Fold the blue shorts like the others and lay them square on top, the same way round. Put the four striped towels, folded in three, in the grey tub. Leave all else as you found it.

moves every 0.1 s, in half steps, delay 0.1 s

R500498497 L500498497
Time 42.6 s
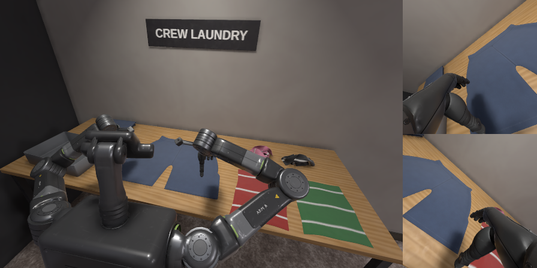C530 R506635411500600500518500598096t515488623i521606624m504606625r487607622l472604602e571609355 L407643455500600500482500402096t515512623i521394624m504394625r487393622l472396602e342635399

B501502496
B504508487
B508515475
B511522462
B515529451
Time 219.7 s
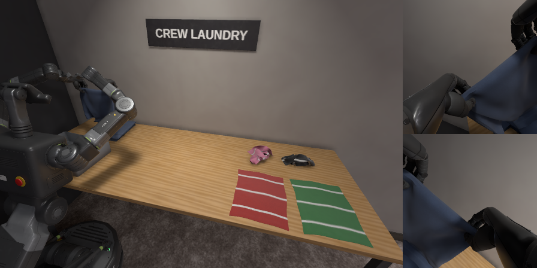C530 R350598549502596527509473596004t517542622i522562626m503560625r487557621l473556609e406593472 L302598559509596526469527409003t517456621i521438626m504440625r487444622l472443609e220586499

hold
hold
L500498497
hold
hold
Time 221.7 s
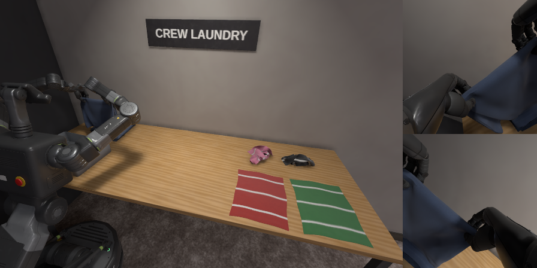C530 R348616547501598521508479597004t517542622i522562626m503560625r487557621l473556609e409601473 L300616557508598520470521407003t517456621i521438626m504440625r487444622l472443609e215593501

R505538515 L504538514497500500500
R506536524 L504536522
R508536528 L506536529499500502500
R508534533499500502500 L508534533
R508534536 L510532538
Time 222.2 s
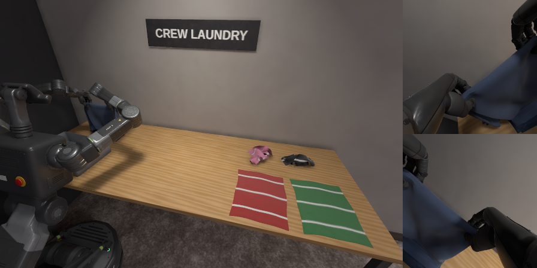C530 R349626552501598520508480598004t517542622i522562626m503560625r487557621l473556609e410606475 L301627562507598518469519407003t517456621i521438626m504440625r487444622l472443609e216597503

R510532540 L507532541
R509532542500500500500 L509532542500500500500e521512516
R509532542 L509534542
R510534540500500500500 L510532540498498499500
R510534538500500500500 L508534536497498500500
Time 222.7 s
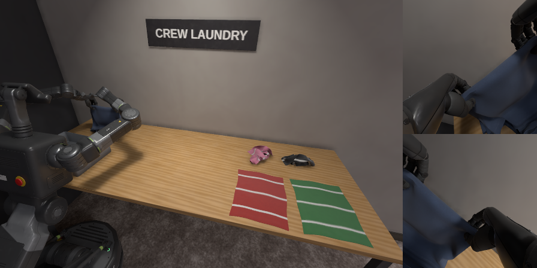C530 R351636564500598518508482598004t517542622i522562626m503560625r487557621l473556609e407611479 L303636573507598517469518407003t517456621i521438626m504440625r487444622l472443609e221601507

R508534536497500500500 L508532536
R508532533 L507534535499500502500
R506534532499500502500 L506534532497500500500
R508534531499500502500 L506534532497500500500
R506534532497500500500 L506534532497500500500
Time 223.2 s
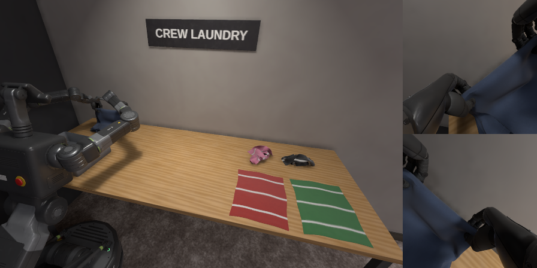C530 R353645573500599516508484598004t517542622i522562626m503560625r487557621l473556609e403616482 L305645583506599514470515406003t517456621i521438626m504440625r487444622l472443609e227606512

R506534532496500502500 L506534532497500500500
R508534533496502502500 L506534532497500500500
R508534533496502502500 L506534532496500502500e536514513
R508534531494500500500 L508532533494500500500e539516513
R508534531494500500500 L508532533494500500500
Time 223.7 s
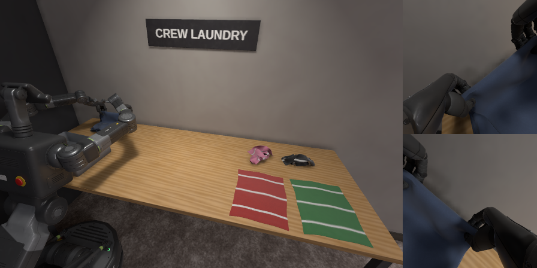C530 R355655583499599511509489599004t517542622i522562626m503560625r487556621l473556609e397621486 L307655592505599510469511406003t517456622i521438626m504440625r487444622l472443609e234611515

R506534532494500500500 L506534532494500500500
R506528529497500500500 L506528527496500502500
R506522524497500500500 L504524522
R505516515 L504516517497498500500
R502512510499500502500 L502512510
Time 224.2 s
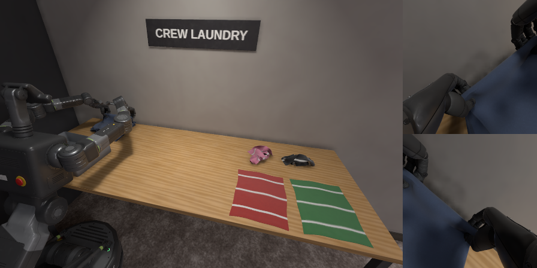C530 R357664591498600506508494599004t517542622i522562626m503560625r487556621l473556609e388625491 L309664600505600505469506405003t517456622i521438626m504440625r487444622l472443609e243617518

L502506504i499521492
R501500498
Ri498479492 L500496497m500510496
hold
hold
